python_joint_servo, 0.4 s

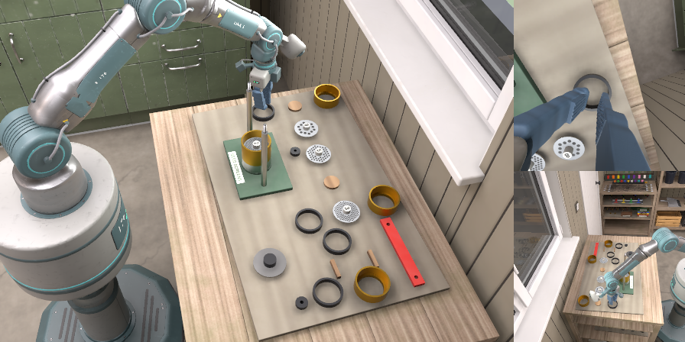R joints -35 52 79 1 47 61, 570 389 56, 1 3 -100, 44 90 3, 19. Torso joints 200. Base. Camera 492 -837 1182, 3 64 -77, 100 -4 0
arm.servo_j([-0.619, 0.912, 1.373, 0.020, 0.824, 1.066])
arm.gripper.move(0.019)
torso.move(0.200)
base.move(0.000, 0.000, 0.000)

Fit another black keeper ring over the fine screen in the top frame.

arm.servo_j([-0.619, 0.922, 1.375, 0.025, 0.808, 1.062])
